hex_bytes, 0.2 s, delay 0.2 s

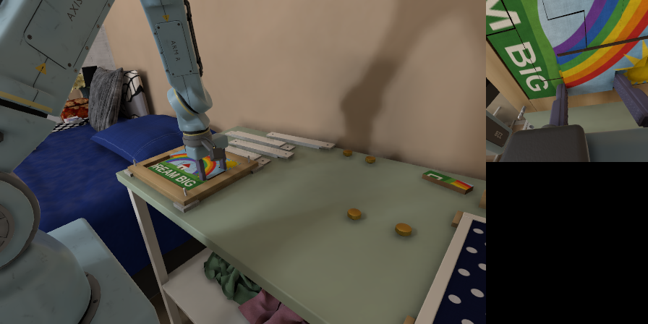R -128 308 603, 0 100 0, 70 0 72, 58. Base. Camera 341, -4 42 91, 100 10 0

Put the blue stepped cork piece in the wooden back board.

800800800800800800000800800800
